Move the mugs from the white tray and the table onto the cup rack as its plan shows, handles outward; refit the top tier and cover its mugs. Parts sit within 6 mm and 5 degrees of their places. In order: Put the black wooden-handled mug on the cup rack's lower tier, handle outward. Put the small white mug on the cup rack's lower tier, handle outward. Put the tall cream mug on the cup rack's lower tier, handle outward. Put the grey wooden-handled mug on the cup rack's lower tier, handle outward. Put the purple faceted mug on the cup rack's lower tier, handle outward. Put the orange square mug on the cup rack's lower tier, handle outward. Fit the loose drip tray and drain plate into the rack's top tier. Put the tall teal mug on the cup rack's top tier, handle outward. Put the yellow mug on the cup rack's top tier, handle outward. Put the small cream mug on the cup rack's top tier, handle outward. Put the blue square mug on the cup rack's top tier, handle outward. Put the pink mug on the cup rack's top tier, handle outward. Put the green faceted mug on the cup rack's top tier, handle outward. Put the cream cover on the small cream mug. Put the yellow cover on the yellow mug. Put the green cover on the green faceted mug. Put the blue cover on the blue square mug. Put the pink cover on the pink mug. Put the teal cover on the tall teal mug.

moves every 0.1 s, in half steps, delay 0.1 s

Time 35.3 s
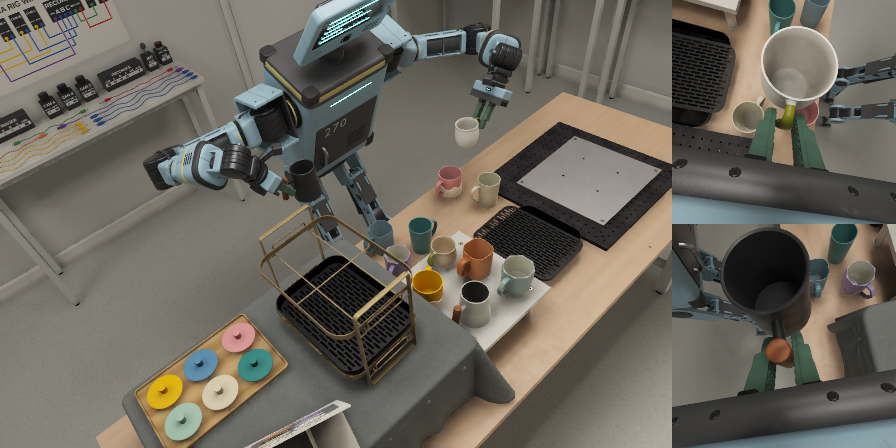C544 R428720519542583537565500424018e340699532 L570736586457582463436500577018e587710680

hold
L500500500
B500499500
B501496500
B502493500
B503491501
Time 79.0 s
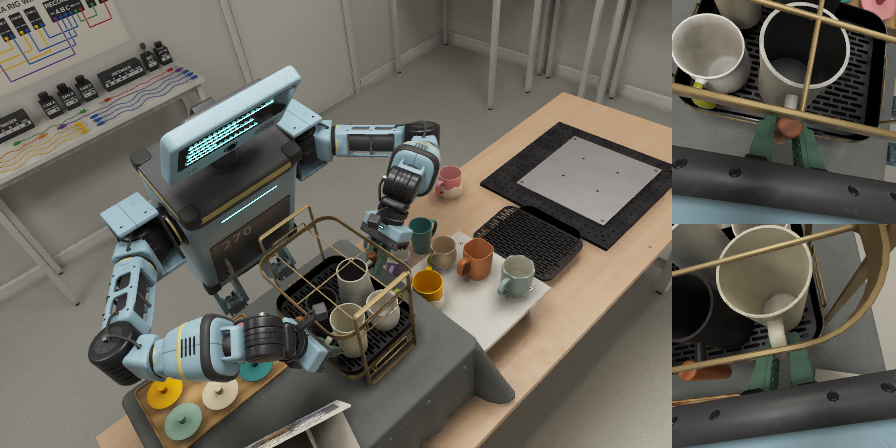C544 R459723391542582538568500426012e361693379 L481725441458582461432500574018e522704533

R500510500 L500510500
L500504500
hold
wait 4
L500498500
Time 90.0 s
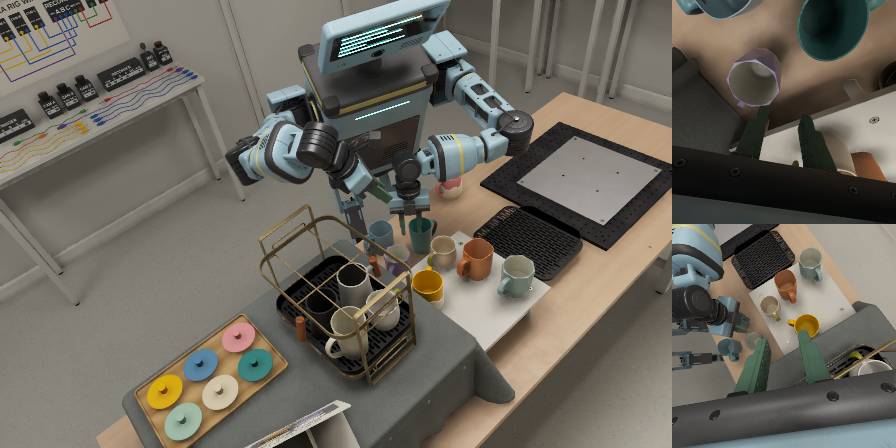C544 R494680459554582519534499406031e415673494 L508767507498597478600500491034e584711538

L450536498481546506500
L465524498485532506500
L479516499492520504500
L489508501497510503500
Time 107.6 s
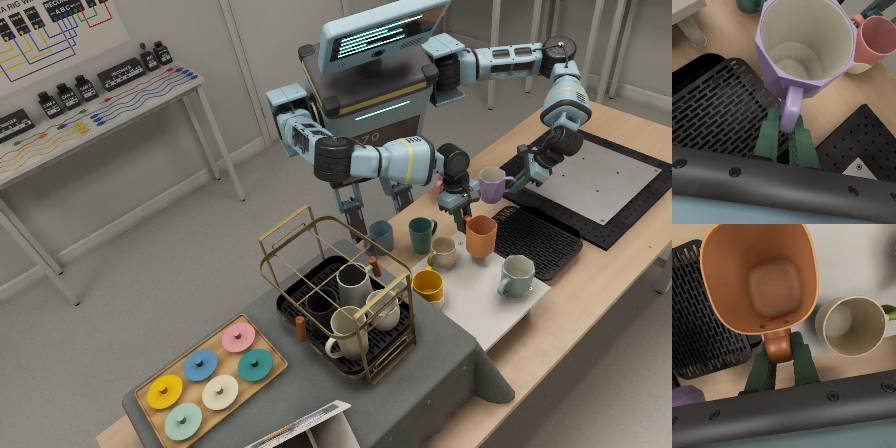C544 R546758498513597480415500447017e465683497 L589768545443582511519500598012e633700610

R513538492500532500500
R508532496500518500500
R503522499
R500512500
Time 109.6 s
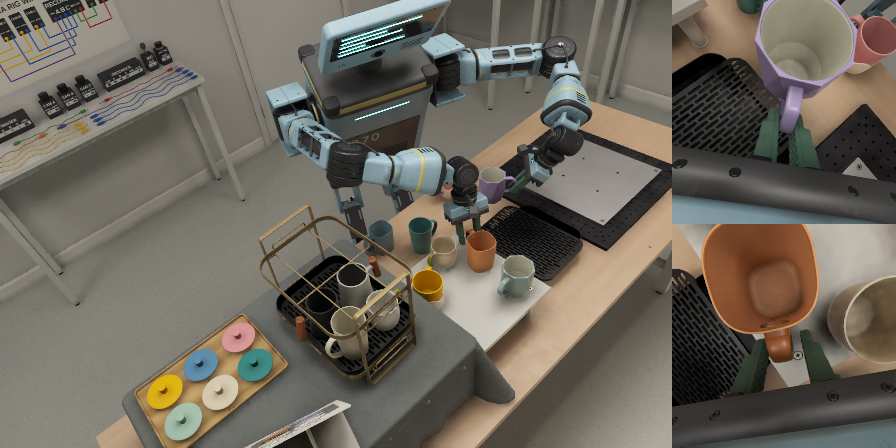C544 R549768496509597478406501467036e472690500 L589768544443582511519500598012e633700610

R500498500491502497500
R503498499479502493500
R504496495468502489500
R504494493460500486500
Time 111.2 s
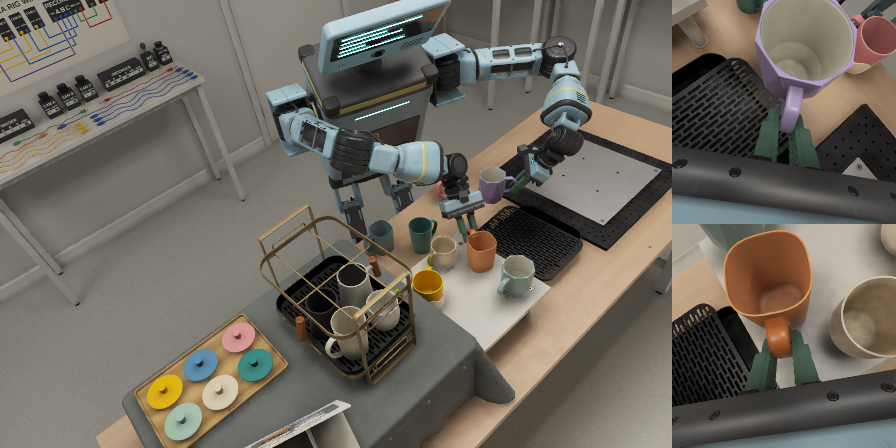C544 R550767495519582446405501468017e476684504 L589768544443582511519500598012e633700610

R497464501 L480454504500480500500
R500444500 L470436507499470502500
R498420499500498500500 L461416510499462502500
R494400498500494500500 L456404510499456502500
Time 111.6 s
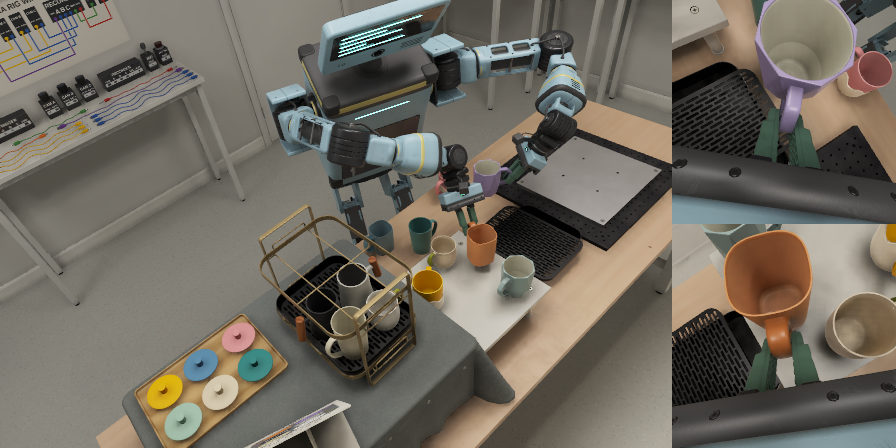C544 R549757495519582446405501468017e475679504 L583756545442582500500500600012e632698617

R483392494499484502500 L459412509501460503500
R470392490499472502500e423430490 L468426508501466503500
R455396482502458501500 L477448505501476503500
R443398480502446501500 L485468501500486500500
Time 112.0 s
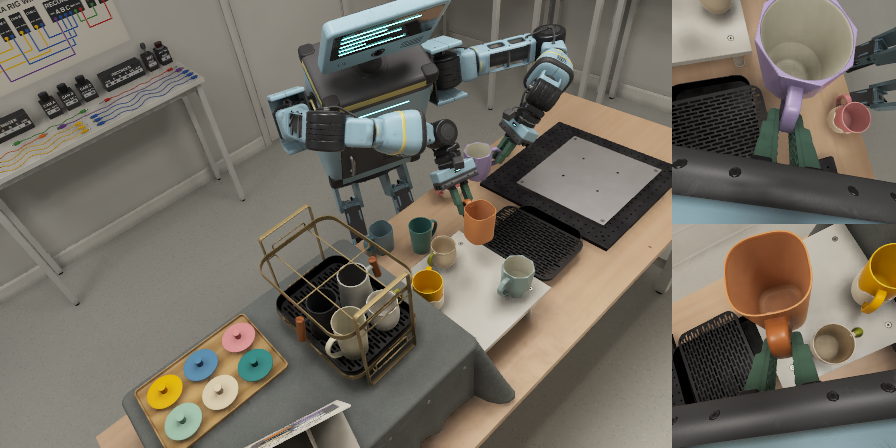C544 R545734493527582449412500453017e463665503 L576739547445582484472500596012e631697628

R435402480502440501500 L492484499500494500500
R433404479501436503500
R435406480501436503500
R436410482502440501500
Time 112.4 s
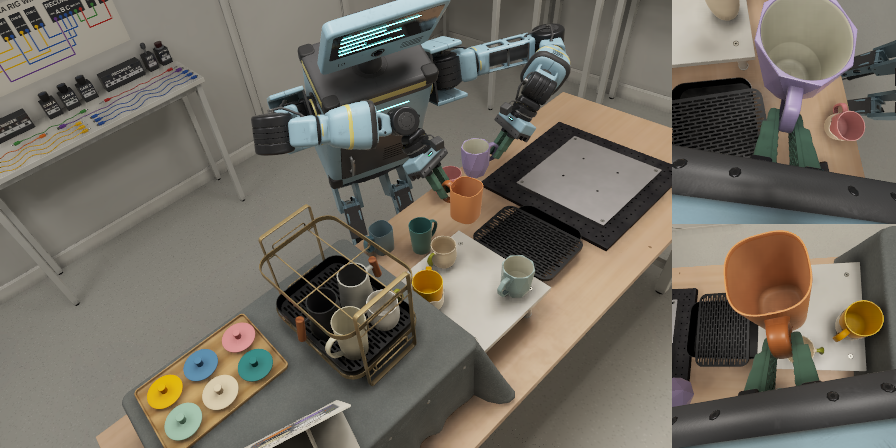C544 R529709489548582470447500415017e426660498 L574736547445582481468500595012e631697629

R436412482502440501500e410544490
R433410481502438501500
R428410482502436501500
R428404482502436501500
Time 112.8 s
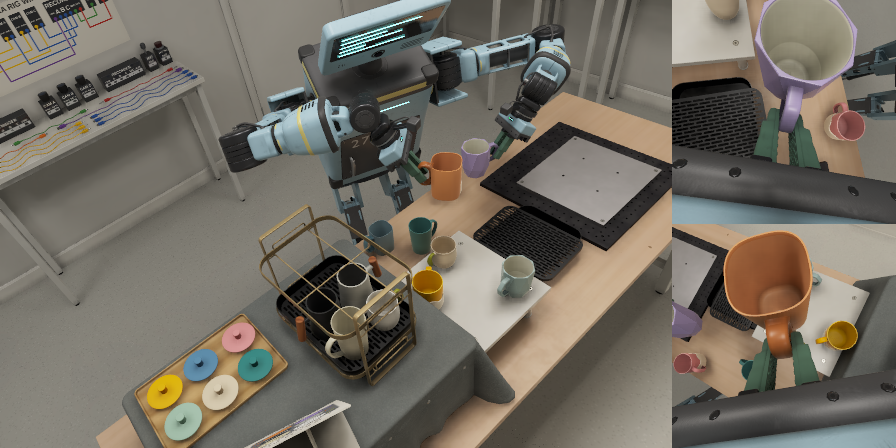C544 R516692485557582491485499401017e412666497 L574736547445582481468500595012e631697629

R434414484501440503500
R443426487501448503500
R457446489502460501500
R471464492502474501500
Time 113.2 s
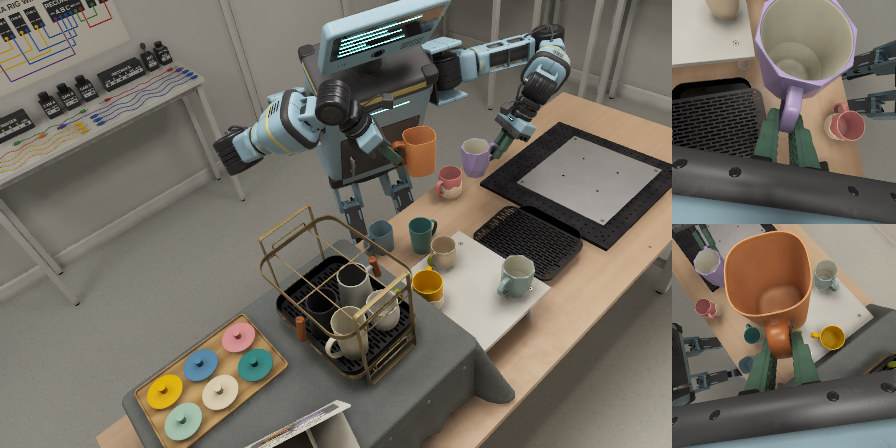C544 R502674482555582514526499404017e409667497 L574736547445582481468500595012e631697629

R487484495502488501500
R496494499
hold
hold
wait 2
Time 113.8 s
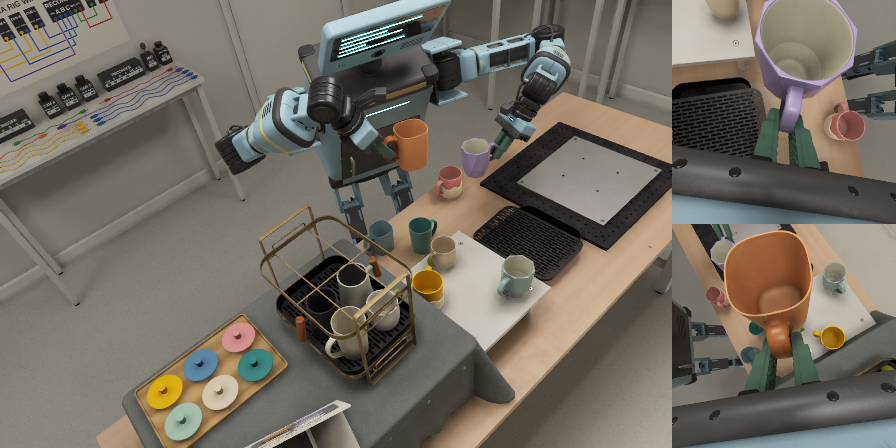C544 R499670481554582519534500406017e411667497 L574736547445582482468500595012e631697629

B500499500
B501497501
B501495502
R498500499500498500500 B501492504
B502489505
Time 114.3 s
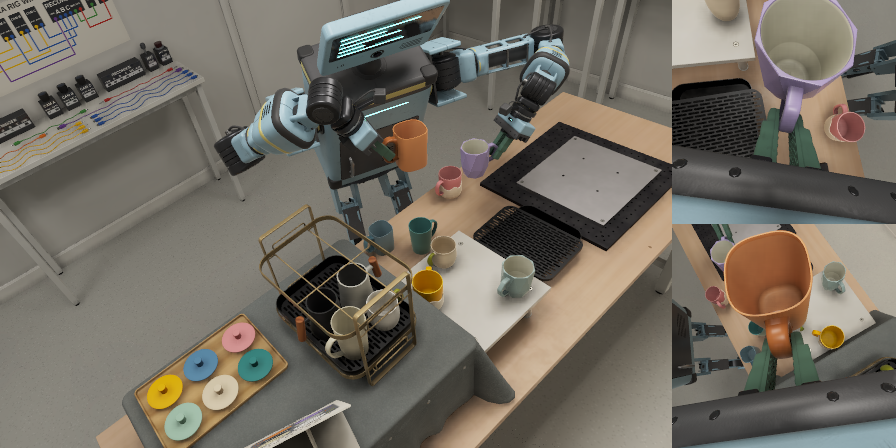C544 R498671481553582520535500406017e410667496 L573736547445582481468500595012e630697629

R499500502500500500500 B503487505
R498500499 B503485506
R499500497 B504483507
B504480508
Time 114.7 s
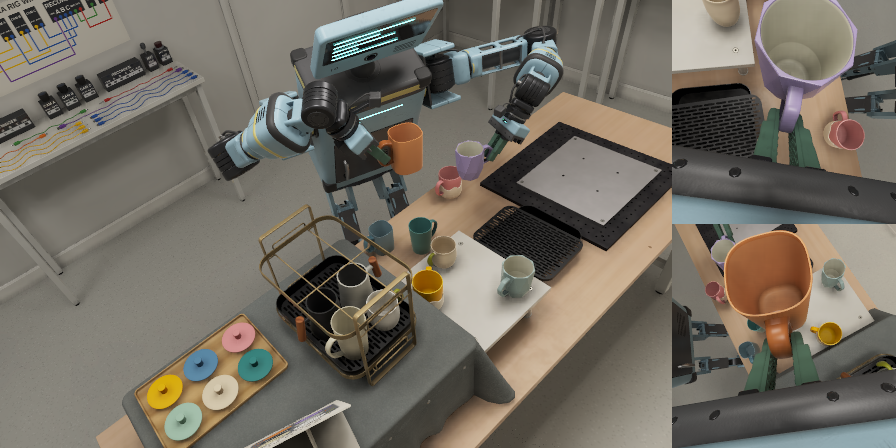C544 R495671478553582521537500407017e407667492 L569736545446582480466500594012e625697629

B505478509
B505476510
B505474511
B506472512
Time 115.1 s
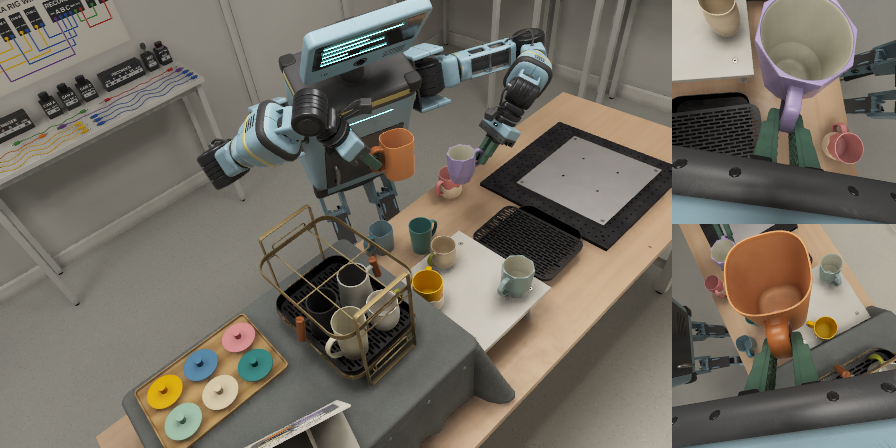C544 R490671473552582522539500408017e402667485 L562736542446582479463500593012e616697627

B507471512
B507469513
B507467514
B507466514
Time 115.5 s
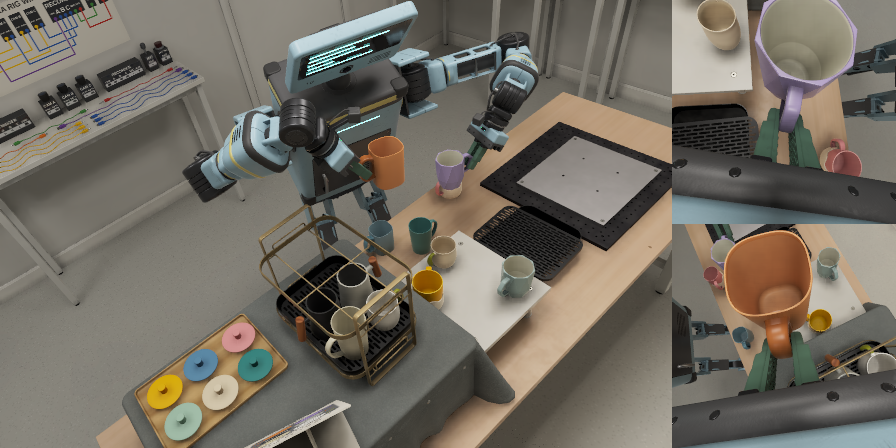C544 R484671466551582524543500410017e395667475 L553736538447582477460500592012e604697625

B507465514
B508463515
B508462516
B508462516
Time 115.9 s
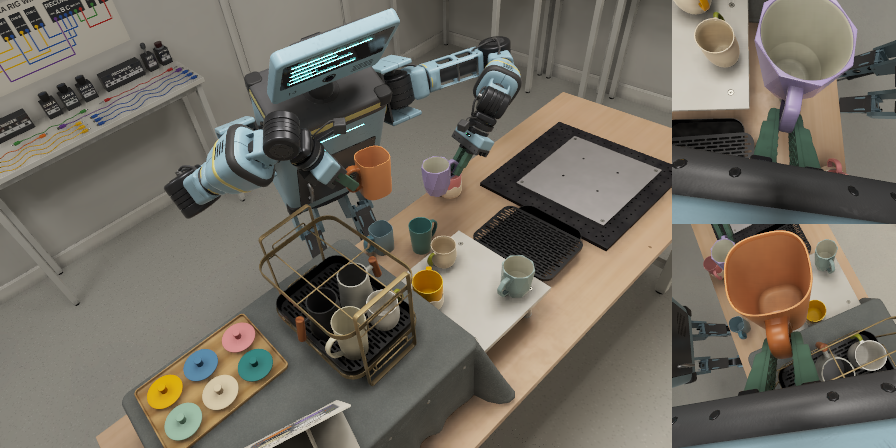C544 R476670458550582526547500412017e388667463 L542736533448582474456500590012e589697622

B508462516
B509461516
B509460517
B509460517
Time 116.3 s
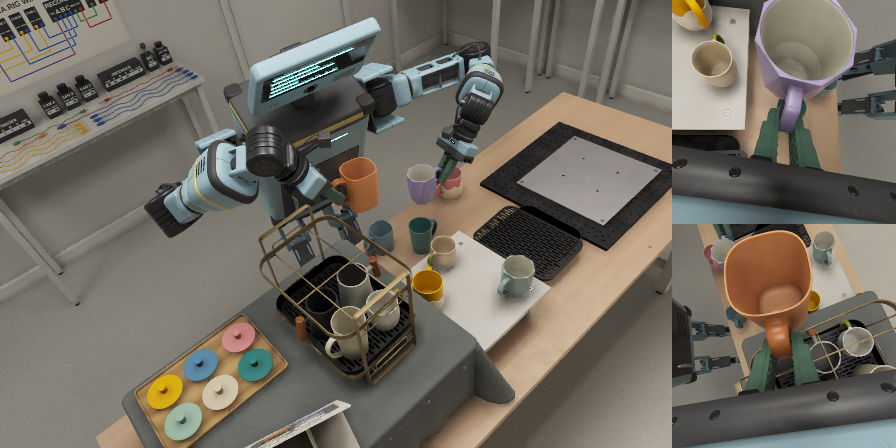C544 R469670449549582529551500414017e380667449 L531736527450582472451500587012e573697618

B509460516
B508460516
B508461516
B508462516
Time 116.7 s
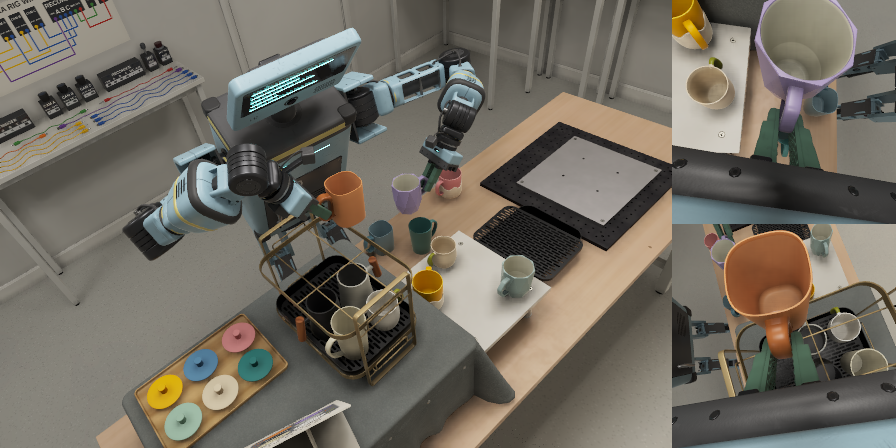C544 R461671438547582531556500417017e373667435 L519736520451582469447500585012e557697613

B509462516
B508462516
B508463516
B508465515
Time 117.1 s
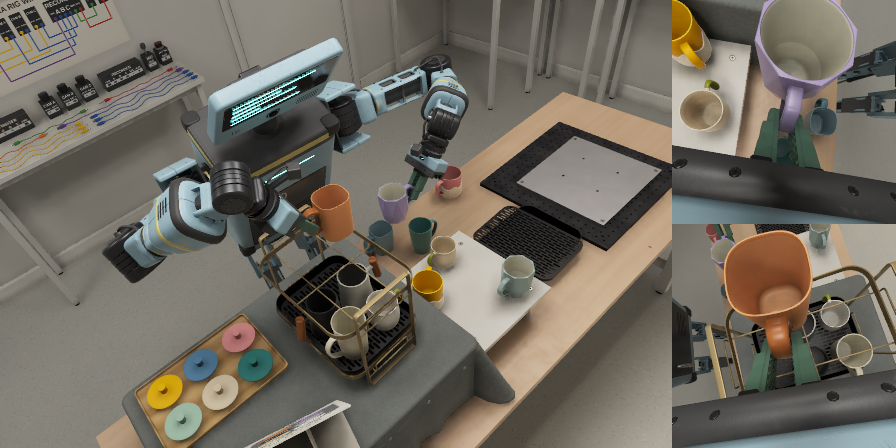C544 R455671428546582534560500420017e366667420 L509736512453582467443500582012e542697608

B508466514
B507467513
B506468513
B506470512
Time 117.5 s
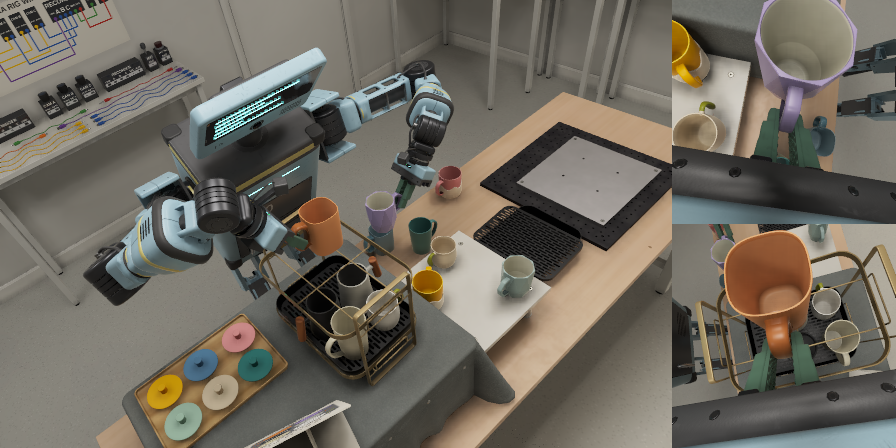C544 R450671419544582535563500422017e362667407 L500736505454582465439500580012e529697602

B506472512
B506474511
B505476510
B505478509
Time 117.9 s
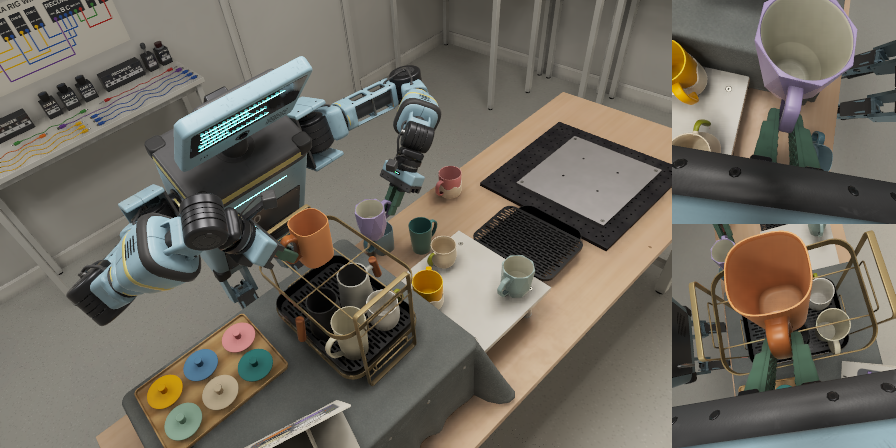C544 R446671412543582537566500425017e358667396 L493736500455582463437500577012e518697597

B504480508
B503482507
B503485507
B503487506
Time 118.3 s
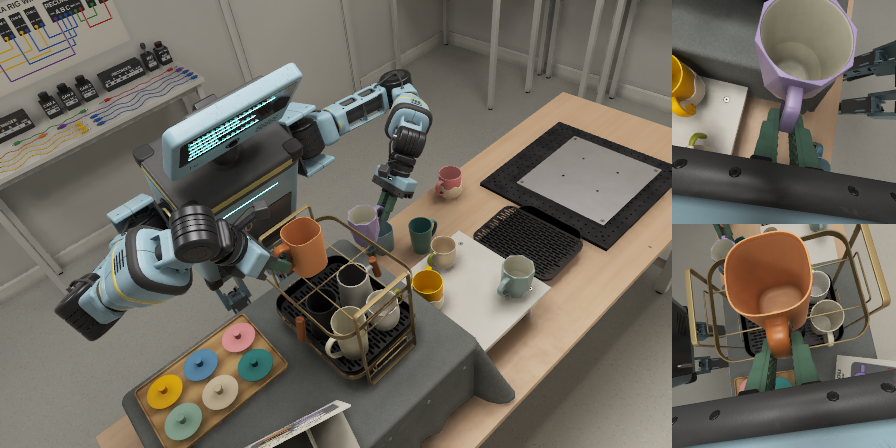C544 R443671406542582538567500426017e355667388 L488736495456582462435500576012e510697593

B502489504
B502492503
B501495502
B501497502
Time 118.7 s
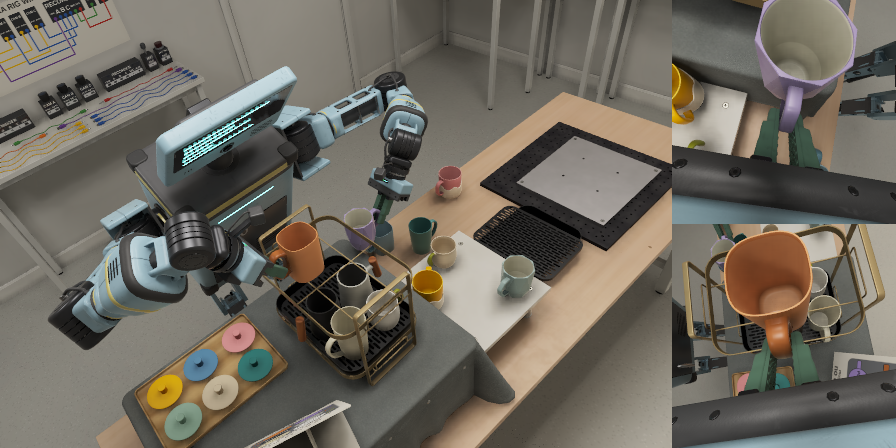C544 R441671403542582539568500427017e354667384 L485736493457582462434500575012e506697591

hold
hold
hold
hold
R487504494 L503492494
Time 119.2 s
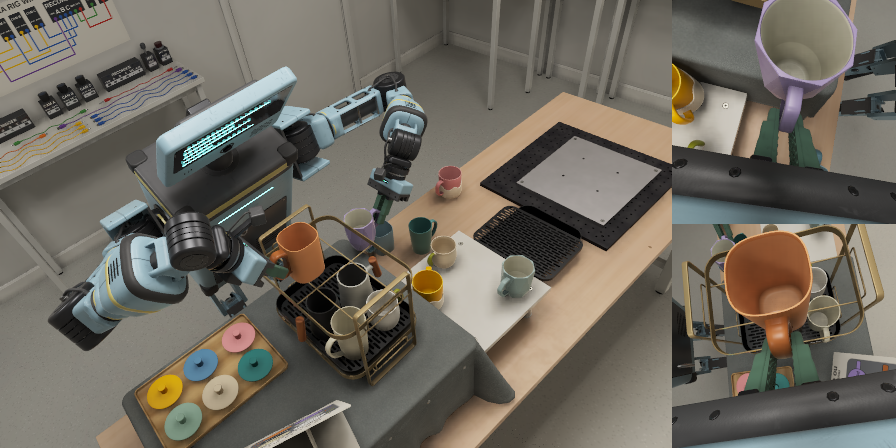C544 R442671403541582539569500427017e354667383 L485736493457582462434500575012e506697591

R471508487 L506482484
R449516476 L511470470
R427524464 L515460460500498500500
R406530456 L515456457
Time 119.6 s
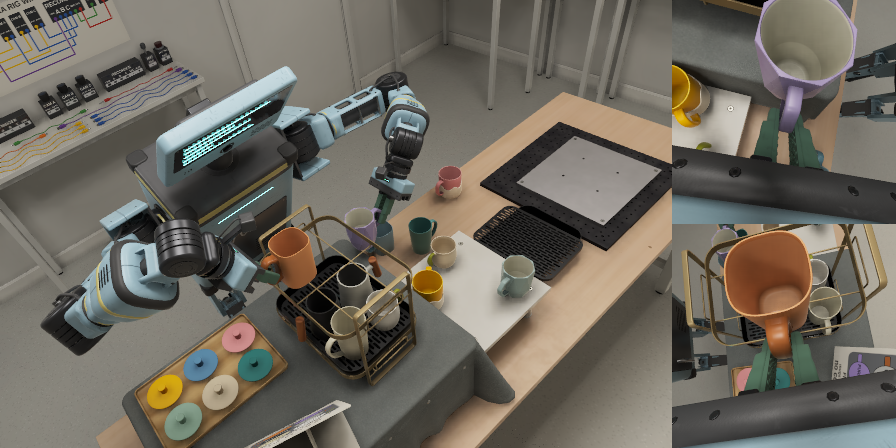C544 R436673401542582538568499427017e348669382 L487732490457582462434500575012e508695587

R394536453 L515456457
R400544462e405536501 L512466468499500501500
R415554472501498501500 L507478480
R437570495 L505490491
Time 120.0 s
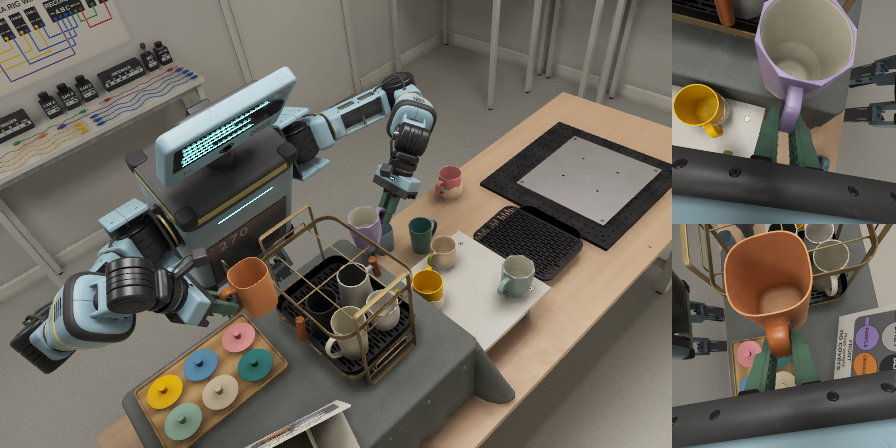C544 R414681391542582538568499427017e328678380 L490724481457582462433500574012e512691578

R460590515
R481604534
R495608544
R500602545
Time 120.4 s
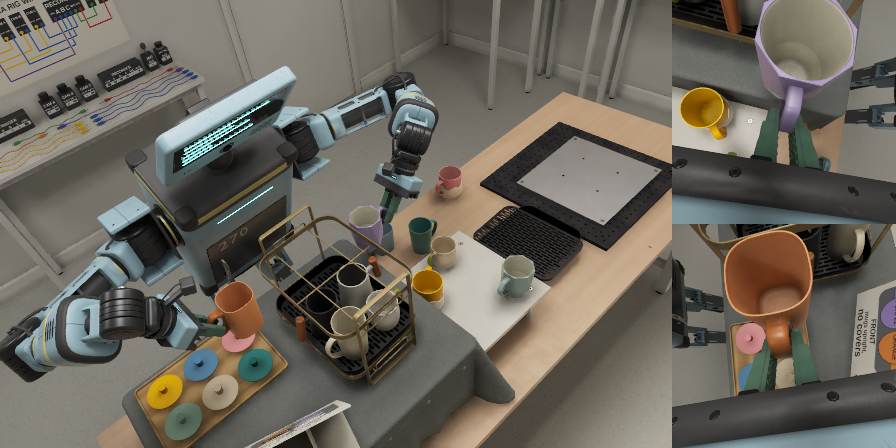C544 R405699394541582539569500427017e314688382 L491722480457581461433500574012e513691577

R501584538e474520509
R500560527
R499536516
R499518507 L500498500
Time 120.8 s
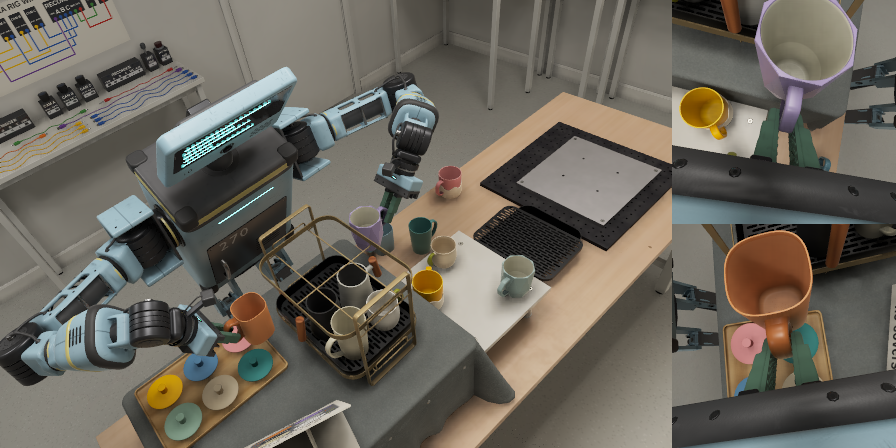C544 R405718402541582539569500427017e308693384 L491722480457581461433500574012e513691577

hold
hold
R506496505501500499500 L494500495
R515496513 L484500488
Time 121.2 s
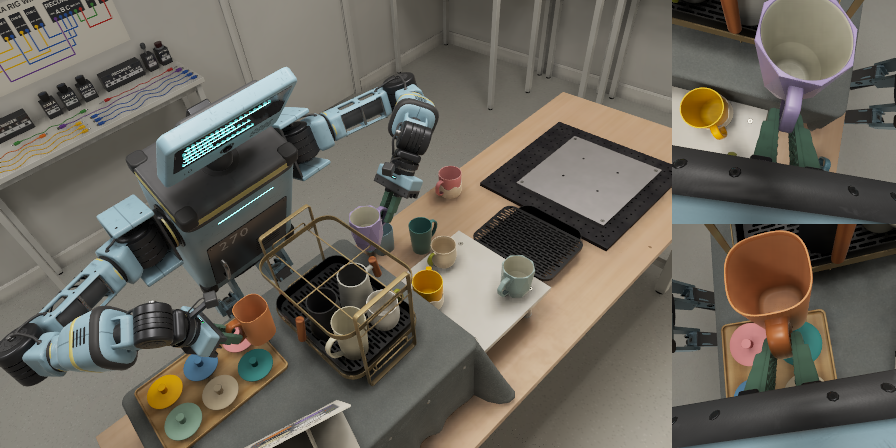C544 R405720403541582539569500427017e308694384 L491722480457581461433500574012e513691577

R527494524501498499500 L472498477
R537494533 L463498467500498500500
R545496540501500499500 L455498460e513480458
R548498543 L451498456e512476451
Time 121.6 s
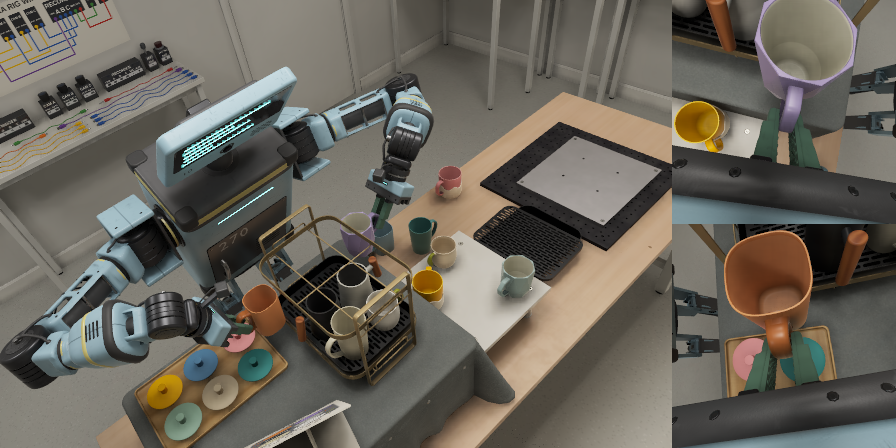C544 R412719409542582540569500428017e313693382 L484722474457582461432499574012e515690572

R549498544 L449498455
R549498544 L448500456
R548502543 L452502457
R542506537500500497500 L457504461
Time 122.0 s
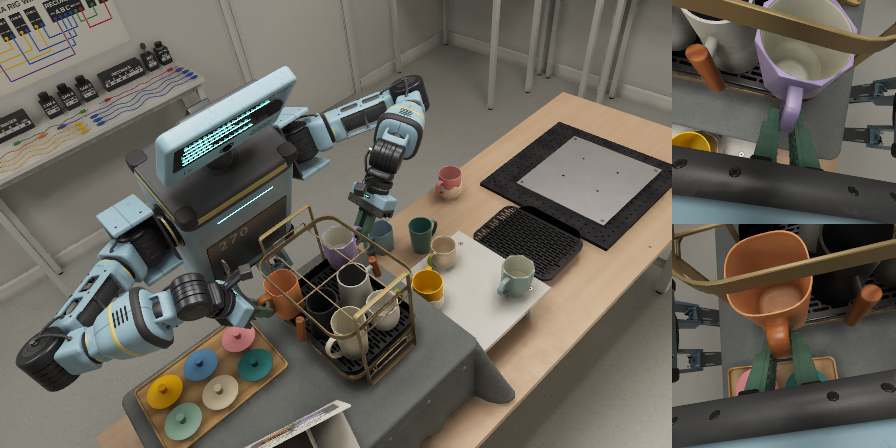C544 R422719418542582540569500428017e325691378 L473722464457582461432500574012e517685560

R531514528e535492497 L467512471
R518520519e523496499 L476520481
R509524511 L487524491
R503524505 L494524497e500500494
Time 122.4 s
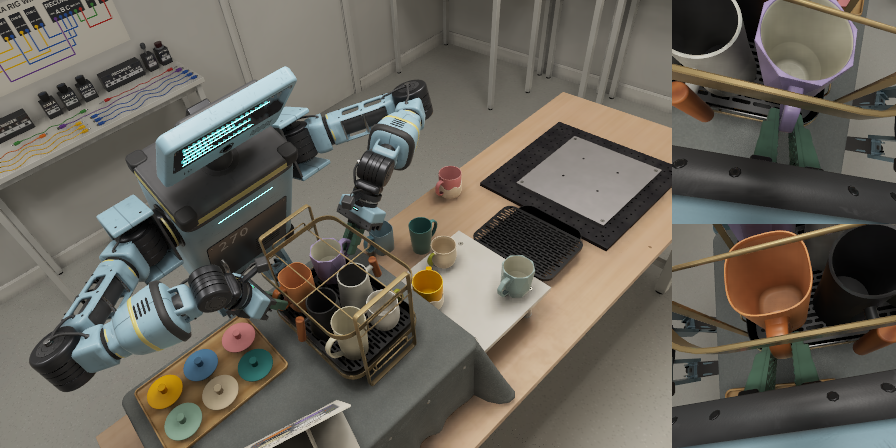C544 R428723424542581540569500428017e333690377 L466726459457582461432500574012e519684551

R500518500 L499516499
R500510500 L500510500
R500504500
hold
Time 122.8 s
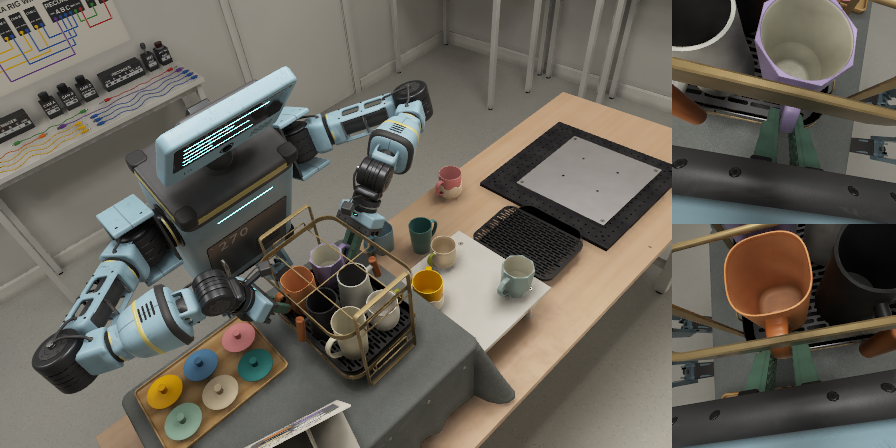C544 R429726424543581540569500428017e333692377 L466729458457582461432500574012e519684551

hold
hold
R499504499 L503502500
R500506497 L506506500501502501500
R500506497501500501500 L504506498
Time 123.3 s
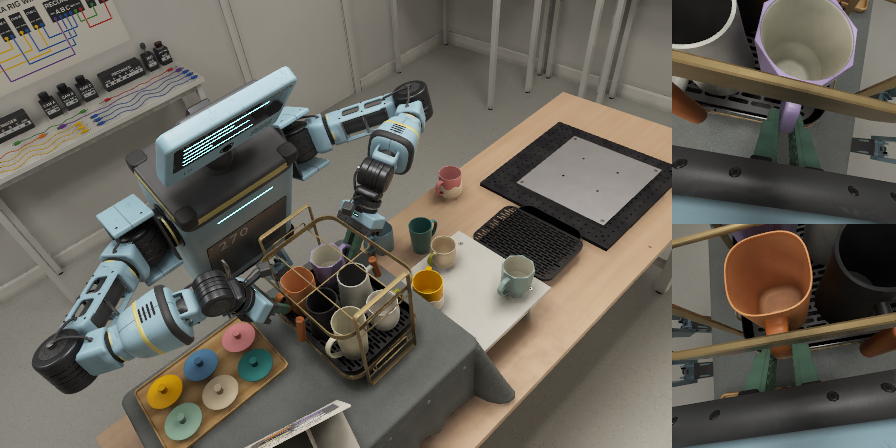C544 R428727424543581540569500428017e333692377 L466730458457582461432500574012e519685551

R499504499500500503518 L501504499500500500519
hold
hold
hold
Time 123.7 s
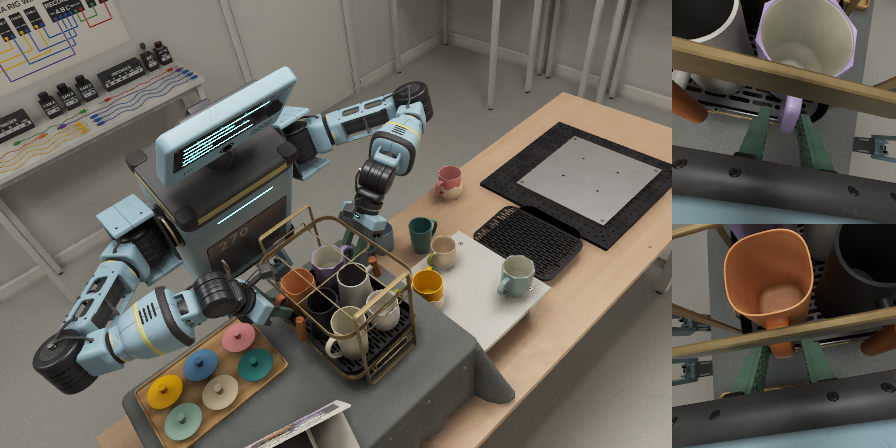C544 R428727424542581540569500428035e334692377 L467730458457582462433499574031e519685550

hold
R498496496 L503498503
R495490493 L506492505
R485480487 L510484509
R478470480 L516478515
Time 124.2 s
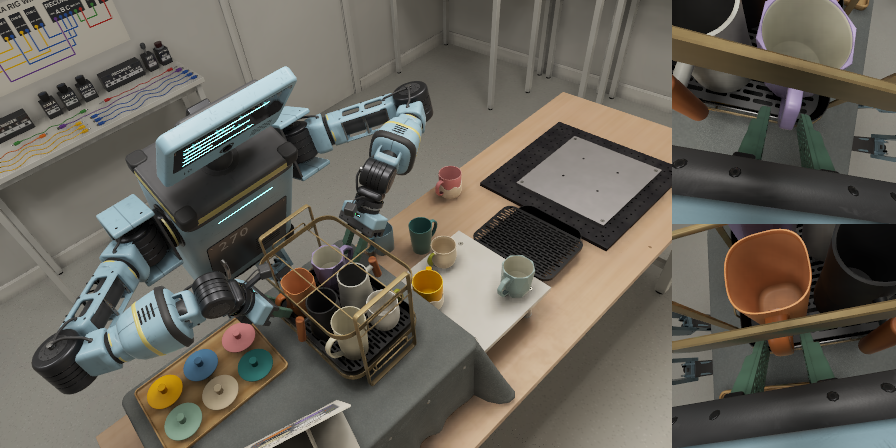C544 R428727423542581540569500428035e333692377 L467730459457582462433499574031e519685551

R470454470 L524470524
R464440465 L531464528
R469424469 L533464529
R480412480496500502497 L531470528
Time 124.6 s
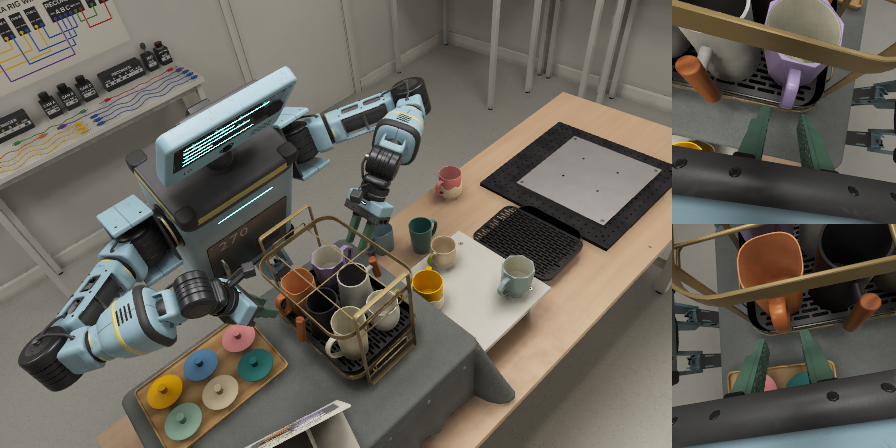C544 R421717417542581540569500428035e326690378 L473723463457582461433499574031e518685558

R506410500488502508500e536440502 L524476521
R531414520480504517497 L515486513
R554426538469504523500 L510494507
R569442549461506529500
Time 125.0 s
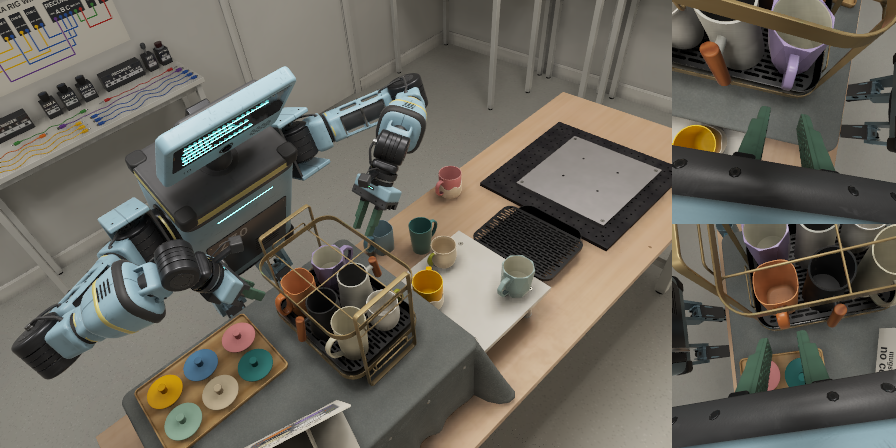C544 R422698416537587533568498427029e333678379 L477718468457582462433499574031e517685563

R569454549459508528500
R559462542465508525496
R540474530475506518500e579438555 L497500500
R524484519485504511500
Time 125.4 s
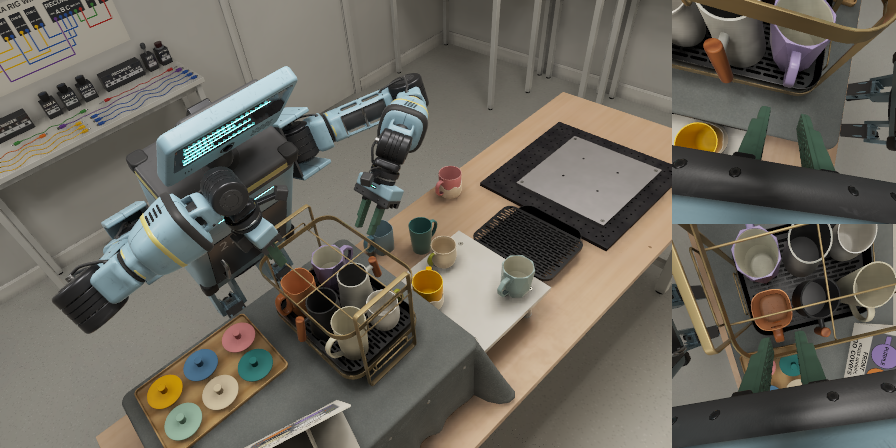C544 R436687426519598505566491425025e361658389 L478718468457582462433499574031e517685564

R510492507492502503500
R504500501497500500500
R501500499
hold
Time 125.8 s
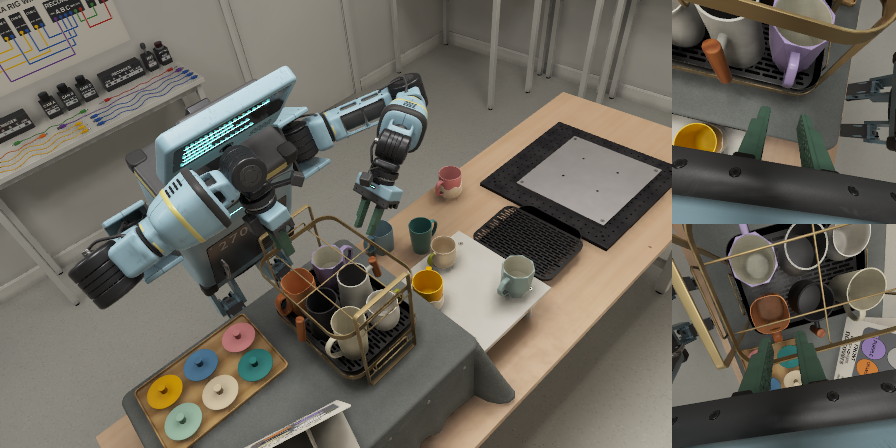C544 R439685429514599497565489425025e368653394 L478718468457582462433499574031e517685564

R500500500500500500500
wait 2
B500502500
B500505500
B501507500
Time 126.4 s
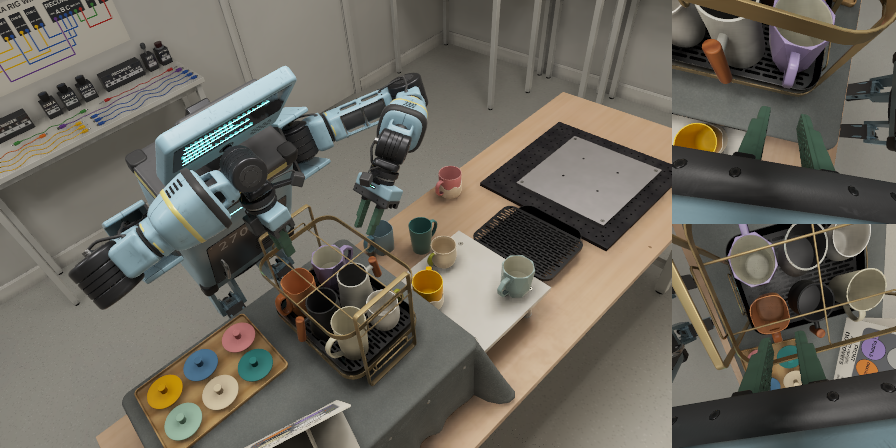C544 R439685429514599498565489425025e368653395 L478718468457582462433499574031e517685564

B501509499
B501512499
B501514499
B501516500
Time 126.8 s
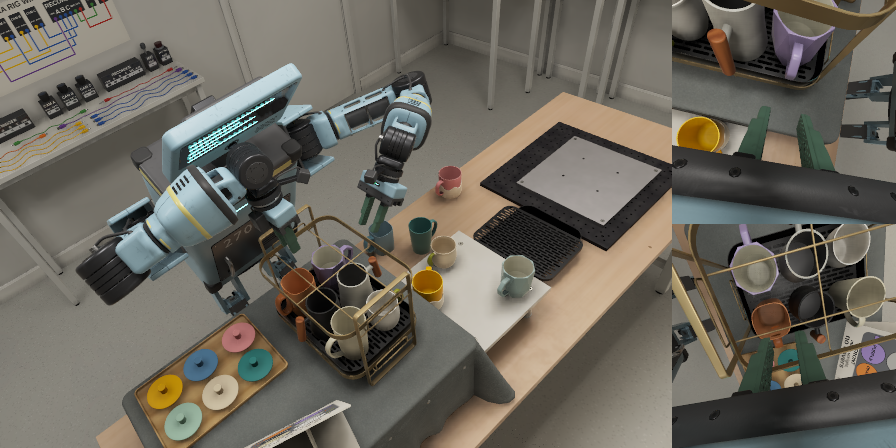C544 R442685431514599498565489425025e371653397 L481718471457582462433499574031e520685566

B501518500
B501520499
B502522499
B502524499
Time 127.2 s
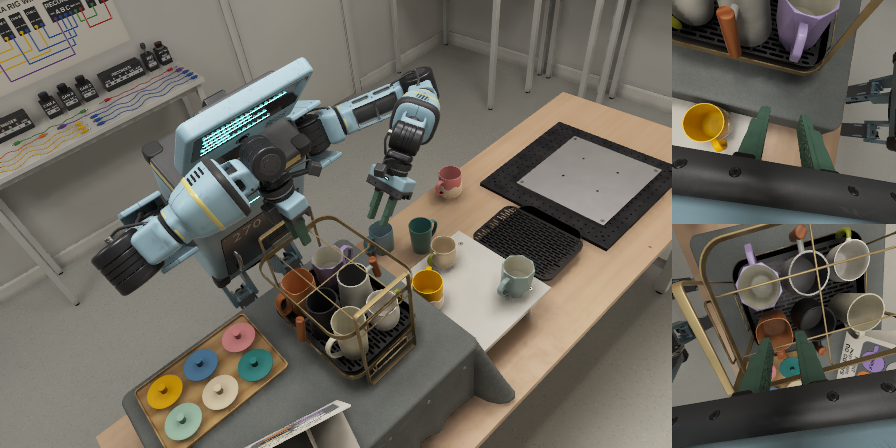C544 R448685436514599497565489424025e377653402 L487718475457582462433499574031e526685571

B502526499
B502527498
B502529498
B502531499
